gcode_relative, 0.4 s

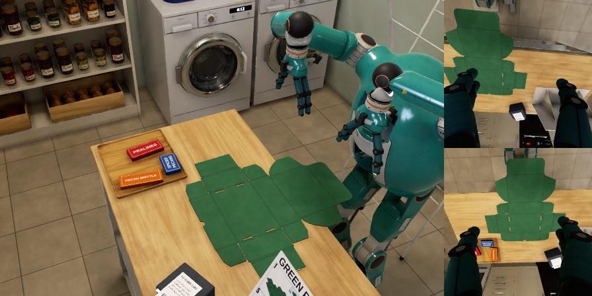R 437 -50 1233, 0 0 -100, 0 100 0, 126, tips 0 -75 146, 12 74 147, -12 74 147. L 367 200 1187, 13 0 -99, -1 100 0, 126, tips 0 75 145, 12 -74 147, -12 -74 147. Base. Camera 1129 924 2044, -32 -68 -65, -90 43 0

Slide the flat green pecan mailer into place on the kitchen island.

M100 (base) 4.1 12.0 -0.7
